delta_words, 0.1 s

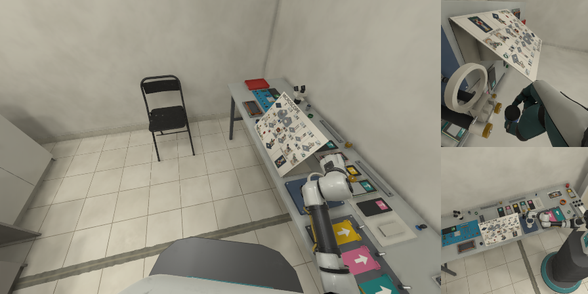R 481 556 357, 84 51 17, -20 -1 98, 15, tips 15 26 124, 15 69 125, 6 44 66, -10 41 59, -22 40 54. Base. Camera 783, 0 76 65, 100 0 0

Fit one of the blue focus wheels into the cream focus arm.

R left 1 down 12 near 1 tipaway 0 close 15t500507498i500494499m500500500r500499500l500500500 B500500500
